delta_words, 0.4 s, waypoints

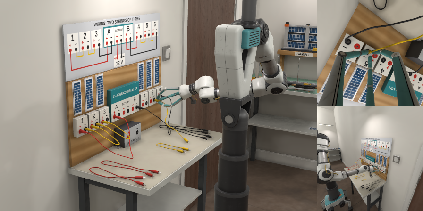R 10 660 2438, -81 39 43, -47 -1 -88, 12, tips 0 -13 199, 11 6 200, -11 6 199. Base. Camera 1631, 0 27 96, 100 0 0

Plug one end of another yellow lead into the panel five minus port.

R right 5 down 6 away 1 tipaway 11 cw 3 tipleft 18 close 1t500501500i500500500m500500500 B500500500
